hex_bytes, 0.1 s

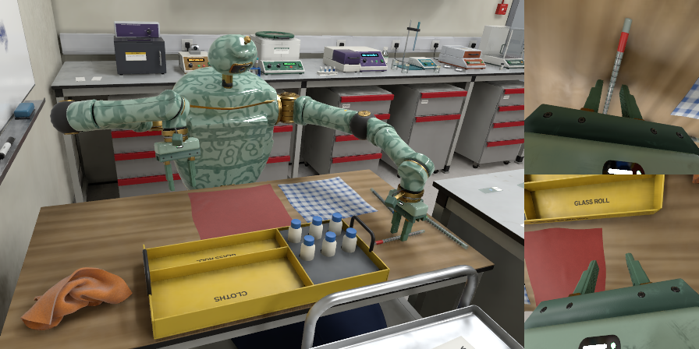R -195 504 938, 13 97 -23, -88 1 -48, 49. L 435 639 944, -1 100 1, -39 -1 92, 31. Base. Camera 1462, 2 44 90, 100 -5 0

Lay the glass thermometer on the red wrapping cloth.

8008008008008008008DF7FE8038128207FB7E4B7F800800800
